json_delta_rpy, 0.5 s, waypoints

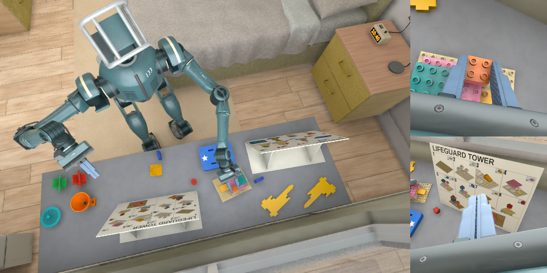R 464 -314 418, 80 18 -58, 22 -98 1, 0. L 750 160 74, 73 -7 -68, -9 -100 0, 30. Base. Camera 832 -36 1256, -32 17 -93, 51 86 -2

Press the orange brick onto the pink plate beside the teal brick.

{"right": {"grip": 0.05}, "left": {"position": {"x": -1.1, "y": 2.2, "z": -11.2}, "rotation": {"roll": 0.0, "pitch": 0.0, "yaw": 0.2}, "grip": 0.17}, "base": {"forward": 0.0, "left": 0.1, "turn_left": 0.0}}
